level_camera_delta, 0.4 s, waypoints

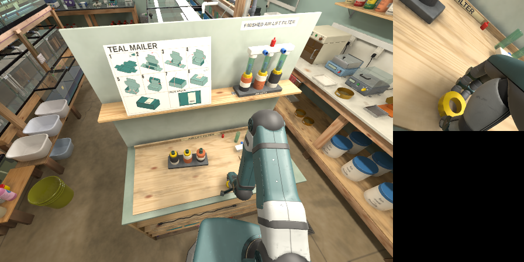R 196 901 357, 0 100 0, 4 0 100, 36, tips 15 21 124, 22 73 125, 4 73 125. Base. Head 14 49. Camera 1808, 0 76 65, 100 0 0

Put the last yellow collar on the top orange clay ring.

R460450540500488500486t501515497i499489498m500494499 B500500500
